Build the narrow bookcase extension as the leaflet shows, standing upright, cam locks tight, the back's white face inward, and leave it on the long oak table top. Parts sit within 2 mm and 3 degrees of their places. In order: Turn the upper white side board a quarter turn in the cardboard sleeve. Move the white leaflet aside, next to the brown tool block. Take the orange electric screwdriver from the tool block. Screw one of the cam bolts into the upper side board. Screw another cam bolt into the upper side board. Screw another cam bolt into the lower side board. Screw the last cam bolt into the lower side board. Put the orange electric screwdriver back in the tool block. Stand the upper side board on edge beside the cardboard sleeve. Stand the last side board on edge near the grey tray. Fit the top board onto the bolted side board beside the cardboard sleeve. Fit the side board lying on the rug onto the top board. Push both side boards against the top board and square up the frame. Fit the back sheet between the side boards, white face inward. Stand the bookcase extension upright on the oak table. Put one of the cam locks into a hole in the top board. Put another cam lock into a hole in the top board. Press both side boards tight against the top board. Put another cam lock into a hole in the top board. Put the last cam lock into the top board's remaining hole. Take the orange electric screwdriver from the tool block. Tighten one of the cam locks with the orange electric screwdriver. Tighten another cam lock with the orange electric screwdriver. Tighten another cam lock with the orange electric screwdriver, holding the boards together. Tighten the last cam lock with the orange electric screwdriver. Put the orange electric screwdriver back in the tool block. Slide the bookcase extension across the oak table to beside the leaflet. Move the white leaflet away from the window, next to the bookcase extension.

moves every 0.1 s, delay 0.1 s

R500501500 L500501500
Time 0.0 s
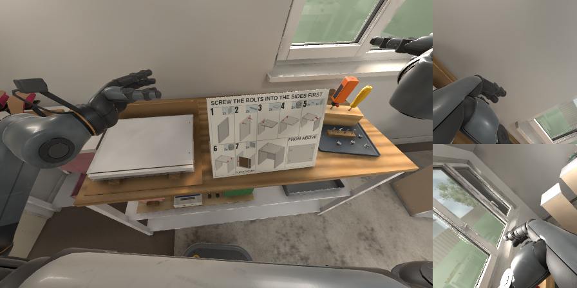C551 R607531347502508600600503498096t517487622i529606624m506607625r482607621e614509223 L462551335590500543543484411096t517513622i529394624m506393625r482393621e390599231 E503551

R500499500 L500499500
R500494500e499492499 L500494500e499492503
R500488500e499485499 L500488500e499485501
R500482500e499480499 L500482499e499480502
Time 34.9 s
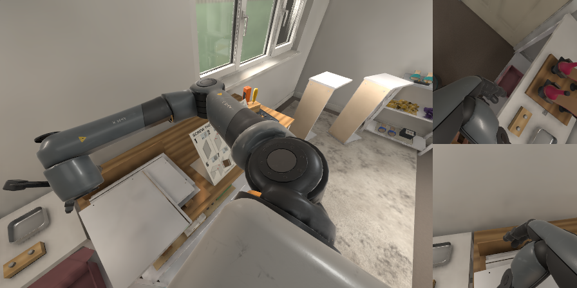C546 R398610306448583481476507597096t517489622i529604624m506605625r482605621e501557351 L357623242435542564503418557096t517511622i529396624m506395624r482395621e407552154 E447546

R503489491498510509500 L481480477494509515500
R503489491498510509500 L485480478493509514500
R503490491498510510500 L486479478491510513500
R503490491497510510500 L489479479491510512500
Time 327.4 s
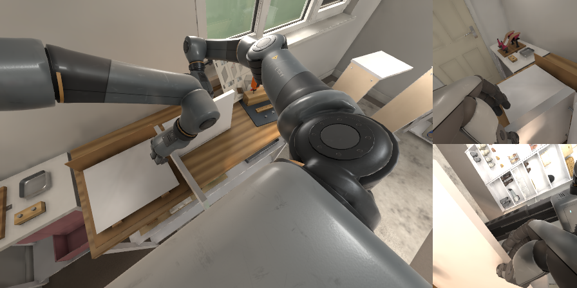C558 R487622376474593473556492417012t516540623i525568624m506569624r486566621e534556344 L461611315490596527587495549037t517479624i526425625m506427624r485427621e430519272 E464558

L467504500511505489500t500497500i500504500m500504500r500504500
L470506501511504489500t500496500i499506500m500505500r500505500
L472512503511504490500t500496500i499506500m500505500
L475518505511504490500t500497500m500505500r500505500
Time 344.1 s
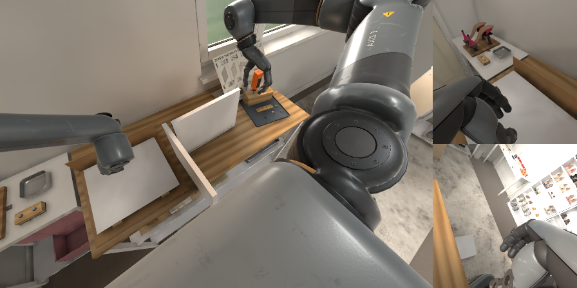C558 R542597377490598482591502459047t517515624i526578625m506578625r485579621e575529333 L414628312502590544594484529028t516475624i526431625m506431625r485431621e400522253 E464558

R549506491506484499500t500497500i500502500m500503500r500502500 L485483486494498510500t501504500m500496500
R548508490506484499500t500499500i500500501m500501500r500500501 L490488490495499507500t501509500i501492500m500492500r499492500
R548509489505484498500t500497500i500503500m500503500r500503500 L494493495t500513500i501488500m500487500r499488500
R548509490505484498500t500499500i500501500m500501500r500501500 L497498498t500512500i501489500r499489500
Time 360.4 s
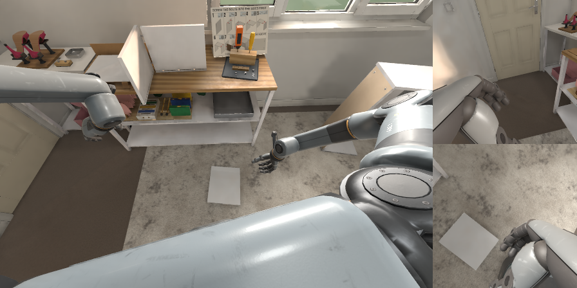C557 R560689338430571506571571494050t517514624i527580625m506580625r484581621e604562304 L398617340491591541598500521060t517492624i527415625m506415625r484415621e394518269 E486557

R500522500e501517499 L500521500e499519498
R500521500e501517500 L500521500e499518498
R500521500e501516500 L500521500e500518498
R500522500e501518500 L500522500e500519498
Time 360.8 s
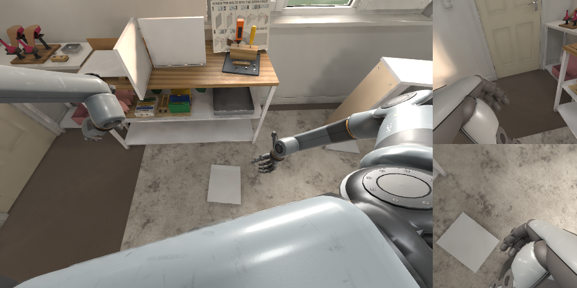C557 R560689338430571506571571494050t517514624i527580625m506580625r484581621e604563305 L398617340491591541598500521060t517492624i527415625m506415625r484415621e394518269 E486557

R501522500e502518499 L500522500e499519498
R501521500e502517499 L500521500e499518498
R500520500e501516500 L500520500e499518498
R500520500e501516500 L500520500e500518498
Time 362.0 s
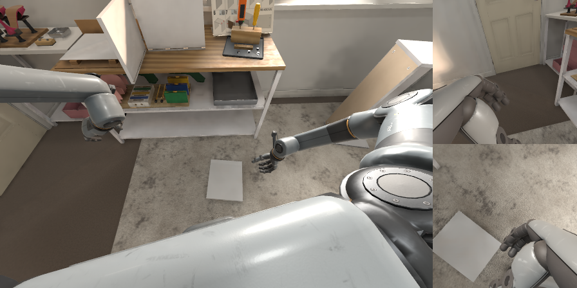C557 R560689338430571506571571494050t517514624i527580625m506580625r484581621e604562305 L398617340491591541598500521060t517492624i527415625m506415625r484415621e394518269 E486557

R500521500e501517500 L500520499e500518498
R500522500e501518500 L500521500e499519498
R500522500e501517499 L500521500e499519498
R500521501e501516500 L500521500e500518498
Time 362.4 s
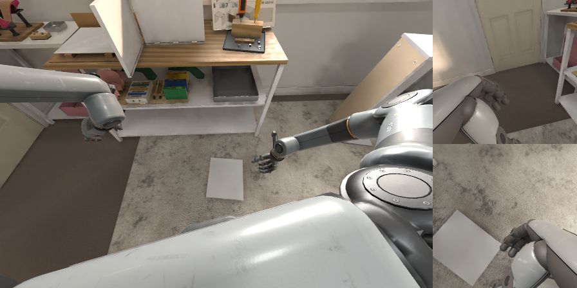C557 R560689338430571506571571494050t517514624i527580625m506580625r484581621e604562305 L398617340491591541598500521060t517492624i527415625m506415625r484415621e394518269 E486557

R500521500e501517500 L500522500e500519498
R500523500e501519499 L500523500e500520499
R501522500e501518499 L500522500e500519499
R501521500e501516500 L500520500e500518498
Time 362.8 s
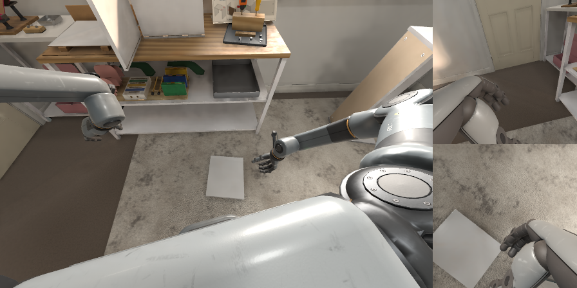C557 R560689338430571506571571494050t517514624i527580625m506580625r484581621e604562305 L398617340491591541598500521060t517492624i527415625m506415625r484415621e394518269 E486557

R500522501e501518500 L500522500e499519498
R500522500e501518499 L500522500e499519498
R500520500e502516499 L500520500e500518498
R500517500e502514499 L500517500e499517496
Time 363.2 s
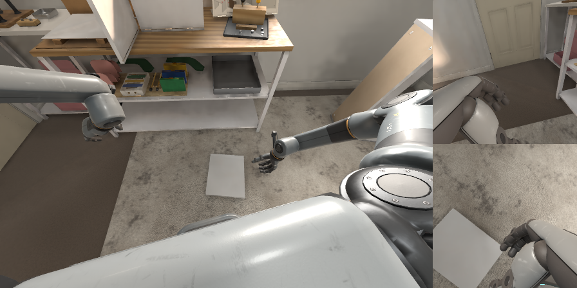C557 R560689338430571506571571494050t517514624i527580625m506580625r484581621e604562305 L398617340491591541598500521060t517492624i527415625m506415625r484415621e394518269 E486557

R500514500e503511499 L500515500e499515495
R500512500 L500512500e499510496
R500509500 L500508499e499506497
R500505500 L500505500
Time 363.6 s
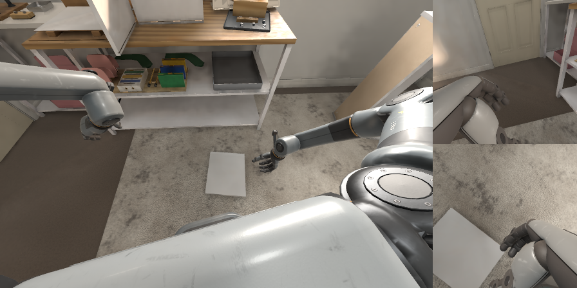C557 R560687338430571506571571494050t517514624i527580625m506580625r484581621e605561304 L398615340491591541598500521060t517492624i527415625m506415625r484415621e394517268 E486557

hold
hold
hold
hold
R500504500 L500504500
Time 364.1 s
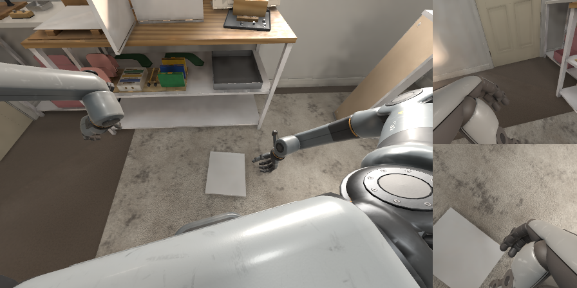C557 R560687338430571506571571494050t517514624i527580625m506580625r484581621e605561304 L398615340491591541598500521060t517492624i527415625m506415625r484415621e394517269 E486557

R500508500e501504500 L500508500e500505498
R500513500e501509500 L500512500e500510497
R500517500e501513499 L500517500e499514497
R500520501e501516499 L500520500e499517499
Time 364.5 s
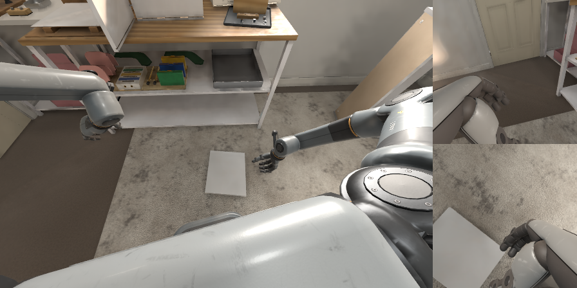C557 R560687338430571506571571494050t517514624i527580625m506580625r484581621e605560304 L398615340491591541598500521060t517492624i527415625m506415625r484415621e394516269 E486557

R500525500e500520500 L500525500e500520500
R500527500e500522500 L500527500e500521500
R501526500e500521500 L500525500e500521500
R501521501e501517500 L500520500e499518498
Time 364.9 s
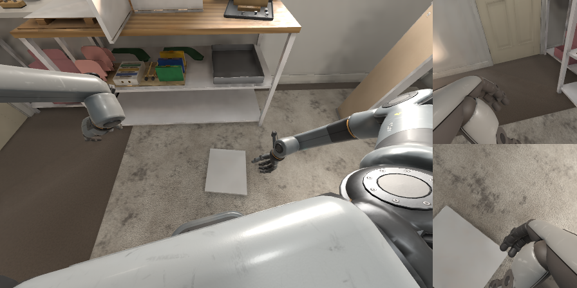C557 R560689338430571506571571494050t517514624i527580625m506580625r484581621e604561304 L398617340491591541598500521060t517492624i527415625m506415625r484415621e394517269 E486557

R500520501e501516500 L500520500e500517498
R500521500e501517500 L500521500e500518498
R500522500e501518499 L500522500e499519498
R500521500e501516499 L500521500e499518498
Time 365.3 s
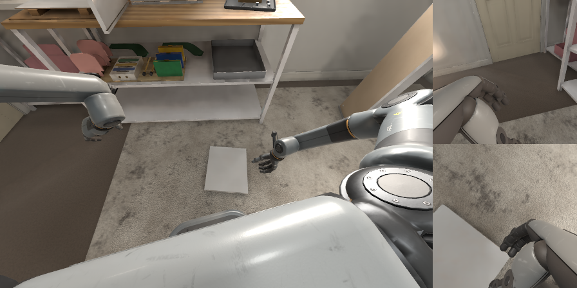C557 R560689338430571506571571494050t517514624i527580625m506580625r484581621e604561305 L398617340491591541598500521060t517492624i527415625m506415625r484415621e394517269 E486557

R500520500e501516500 L500520499e500517498
R500521500e501517500 L500521500e500518498
R501521500e501517500 L500521500e499519498
R501520500e501516499 L500520500e499518498
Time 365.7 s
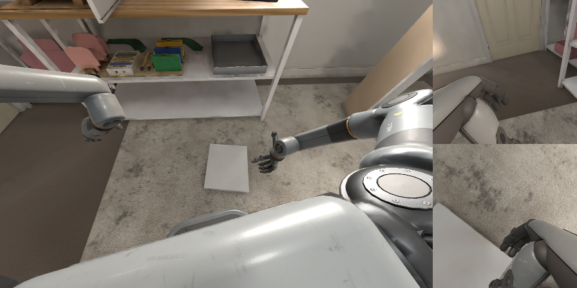C557 R560689338430571506571571494050t517514624i527580625m506580625r484581621e604561305 L398617340491591541598500521060t517492624i527415625m506415625r484415621e394517269 E486557

R500520501e501516500 L500520500e500517498
R500521501e501517500 L500521500e500518498
R500523500e501518500 L500522500e500519498
R500523500e501518499 L500522500e499520498
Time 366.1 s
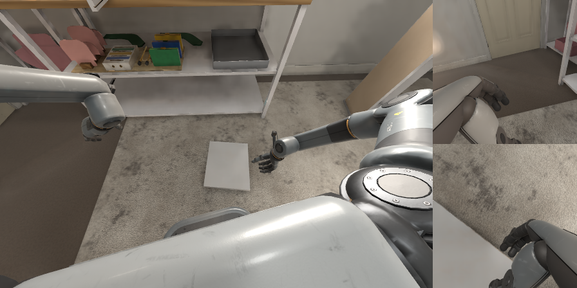C557 R560689338430571506571571494050t517514624i527580625m506580625r484581621e604561305 L398617340491591541598500521060t517492624i527415625m506415625r484415621e394517269 E486557

R500522500e501518499 L501522500e499519499
R500520500e501515499 L500520500e500517499
R500519500e501515500 L500519500e500516498
R500519500e501515500 L500519500e500517497
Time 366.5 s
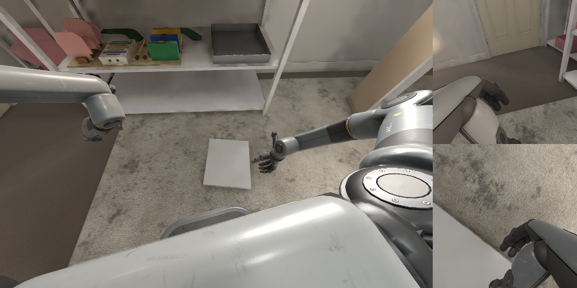C557 R560689338430571506571571494050t517514624i527580625m506580625r484581621e604562305 L398617340491591541598500521060t517492624i527415625m506415625r484415621e394517270 E486557

R500522500e501518500 L500522500e499519498
R500521500e501517499 L500522500e499519498
R501520500e501516499 L500521500e500518498
R501519501e502515500 L500519500e500517497
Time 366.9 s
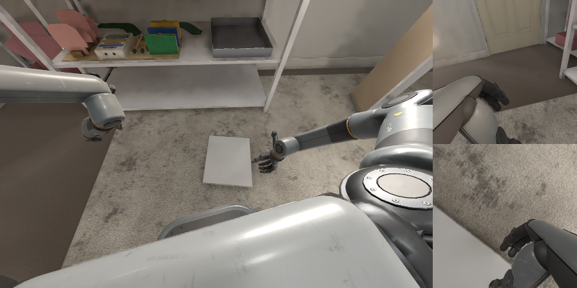C557 R560689338430571506571571494050t517514624i527580625m506580625r484581621e604561305 L398617340491591541598500521060t517492624i527415625m506415625r484415621e394517269 E486557

R500517500e503514499 L500516500e499517495
R500513500e502510499 L500512500e499512495
R500508500 L500508500e499506497
hold
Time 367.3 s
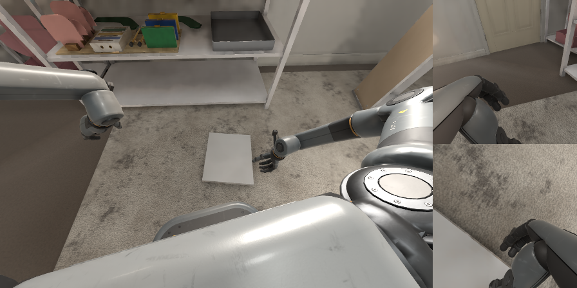C557 R560687338430571506571571494050t517514624i527580625m506580625r484581621e605560304 L398614340491591541598500521060t517492624i527415625m506415625r484415621e394516268 E486557

hold
hold
hold
R498508499500500499500
R495515497500500498500
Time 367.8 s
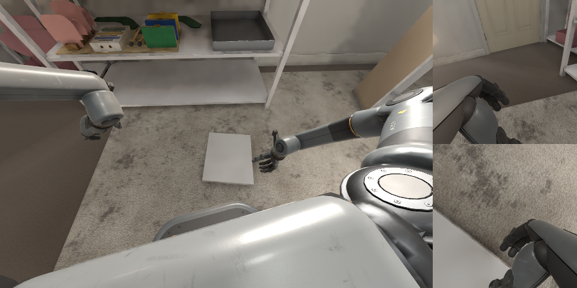C557 R560687338430571507571570494050t517514624i527580625m506580625r484581621e605561305 L398615341491591541598500521060t517492624i527415625m506415625r484415621e394517269 E486557

R493520495499500497500
R493522494499500497500
R493523494500500496500
R493523494500500496500
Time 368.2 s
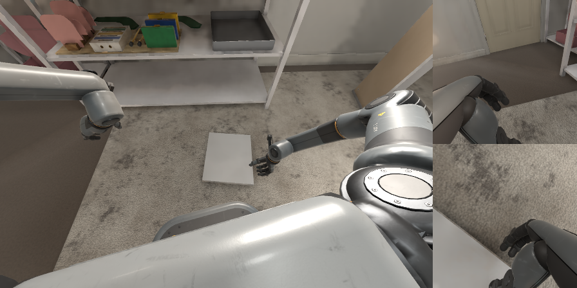C557 R557696336433574506573568493050t517514624i527580625m506580625r484581621e600565308 L398615340491591541598500521060t517492624i527415625m506415625r484415621e394517269 E486557

R494519496500500497500
R496515496500500498500
hold
R500503500500500499500
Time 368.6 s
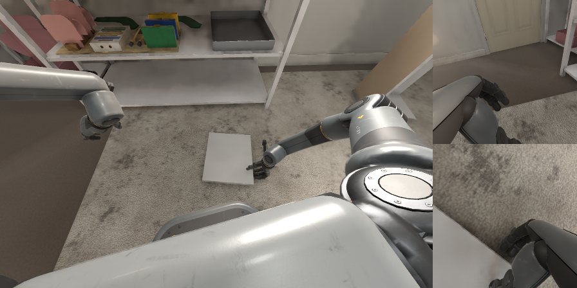C557 R555703334435576506576565494050t517514624i527580625m506580625r484581621e593571311 L398615340491591541598500521060t517492624i527415625m506415625r484415621e394517269 E486557

hold
hold
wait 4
R500502500
R500504500
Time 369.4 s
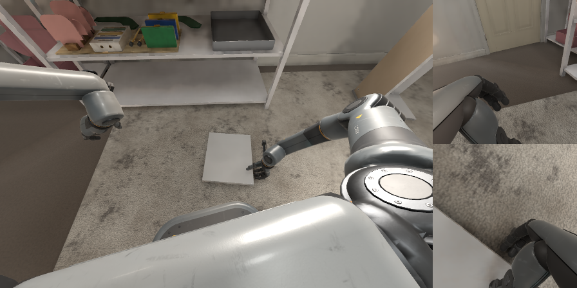C557 R555703334436577506576564494050t517514624i527580625m506580625r484581621e593571312 L398615340491591541598500521060t517492624i527415625m506415625r484415621e394517269 E486557

R500505500
R500505500
R500505501
R500505501
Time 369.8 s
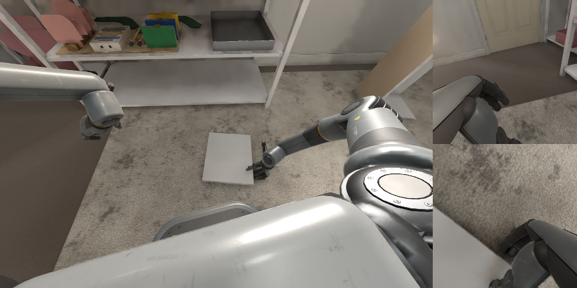C557 R555704334436577506576564493050t517514624i527580625m506580625r484581621e592572312 L398615340491591541598500521060t517492624i527415625m506415625r484415621e394517269 E486557

R500504500
R500504500
R500505500
R500505500
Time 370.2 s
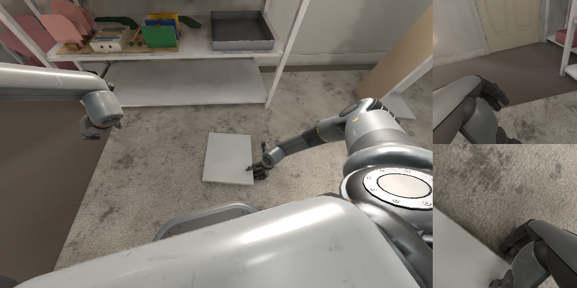C557 R555706334436577506576564494050t517514624i527580625m506580625r484581621e592574311 L398615340491591541598500521060t517492624i527415625m506415625r484415621e394517269 E486557

R500501500
hold
hold
Rm500501500
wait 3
Rm500501500
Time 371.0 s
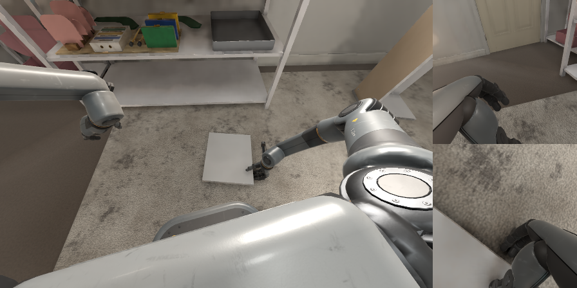C557 R555706334436577506576564494050t517514624i527580625m506580625r484581621e592574311 L398615340491591541598500521060t517492624i527415625m506415625r484415621e394517269 E486557

R500501500
R498501501
R496501501
R495501501
R495501500
R495501500
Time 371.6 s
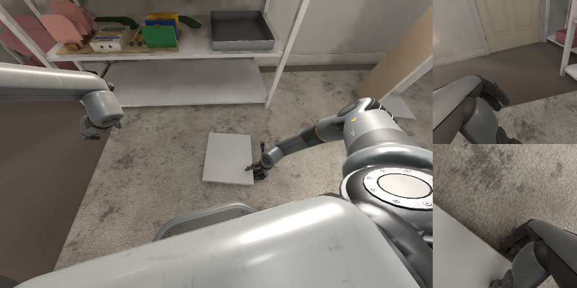C557 R553706334436577506576564493050t517514624i527580625m506581625r484581621e591574312 L398615340491591541598500521060t517492624i527415625m506415625r484415621e394517269 E486557

R495501501
R495501501
R495501501
R495501501
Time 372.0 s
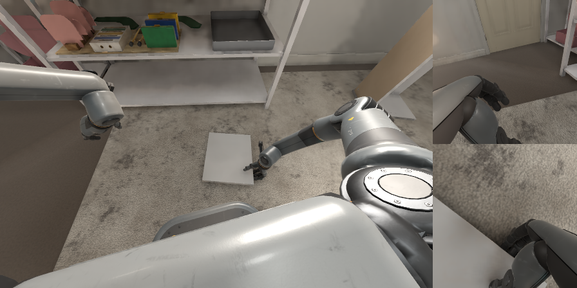C557 R551706334436577506576564493050t517514624i527580625m506581625r484581621e590574313 L398615340491591541598500521060t517492624i527415625m506415625r484415621e394517269 E486557

R495501501
R495502500
R495502500
R495501501
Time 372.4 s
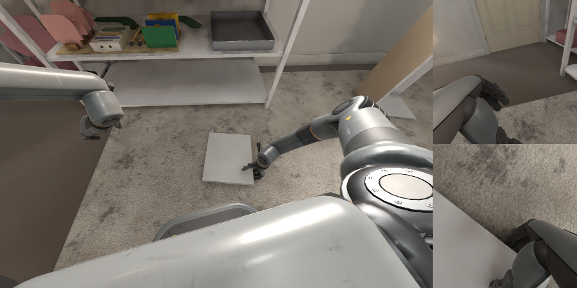C557 R549706335436576506576564494050t517514624i527580625m506581625r484581621e588574314 L398615340491591541598500521060t517492624i527415625m506415625r484415621e394517269 E486557

R495501501
R494501501
R493501501
Ri500498500
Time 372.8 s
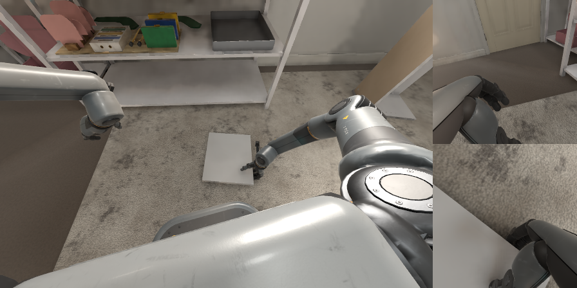C557 R547706335436577506576564493051t517514624i527582625m506581625r484581621e587574314 L398615341491591541598500521060t517492624i527415625m506415625r484415621e394517269 E486557

R501501500i500497500
hold
Ri500497500
Rm500499500
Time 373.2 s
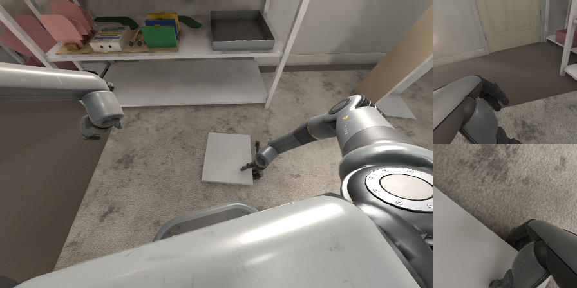C557 R547705335436577506576564493051t517514624i527581625m506581625r484581621e587574314 L398615340491591541598500521060t517492624i527415625m506415625r484415621e394517269 E486557

Ri500497500
hold
R500501500500500502500t500501500i500498500r500495500
R500501500500500505500t500508499i500496500m500498500r501494500
R500500500500500508500t501516498i499491499m500496499
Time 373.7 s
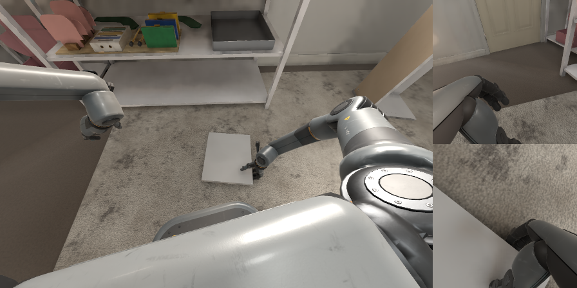C557 R547705334434575506575566493050t517514624i527580625m506580625r485579621e588574314 L398615340491591541598500521060t517492624i527415625m506415625r484415621e394517269 E486557

R500500501501500509500t502526494i499485497m500492498
R500499501501500510500t502522495i499485498
R501498501501500510500t501512497i499489499m500497500
R502498502502500509500t500506499i499487498m500494500r500496500
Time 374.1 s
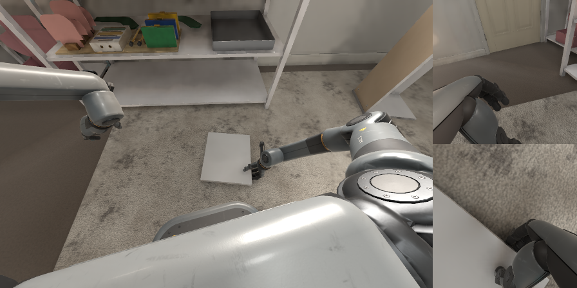C557 R547705334425566506565575493023t518534620i526574624m506573623r485575621e597578305 L398615340491591541598500521060t517492624i527415625m506415625r484415621e394517268 E486557

R502499502502500508500t500502500i499489499m500494500r501492500
R502499502502500509500i499488498m500494499r501492500
R502498501501500509500t500501500i499492499m500497500
R502498501501499509500t500504500i499492499m500496500r500497499
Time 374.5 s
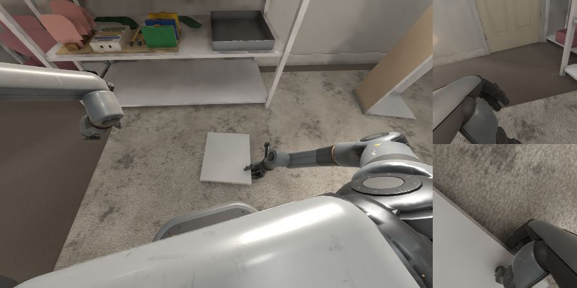C557 R548704334417555507555583494018t518534621i526570624m506569624r485569622e603584295 L398615340491591541598500521060t517492624i527415625m506415625r484415621e394517268 E486557

R502499501502499509500t500503500m500497500
R502499501502500507500t500501500i500494499
Rt499498500i500496499r500499500
Rt499496501i500497500m500499500
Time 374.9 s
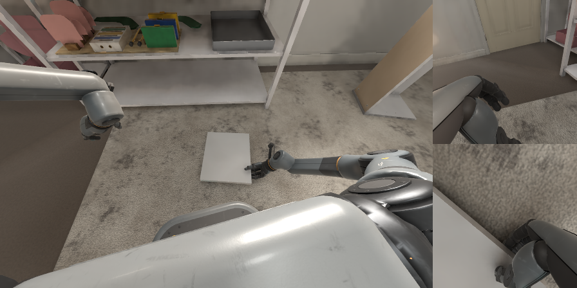C557 R548703334411545507545589496017t518535622i526569624m506568624r486568621e606589286 L398615340491591541598500521060t517492624i527415625m506415625r484415621e394517268 E486557

Rt500495501i500498500
Rt501503499i499493499m500497499r500498499
Rt502516494i499486496m500493497r500495499
Rt503528488i498479493m500490496r500494498
Rm500491497
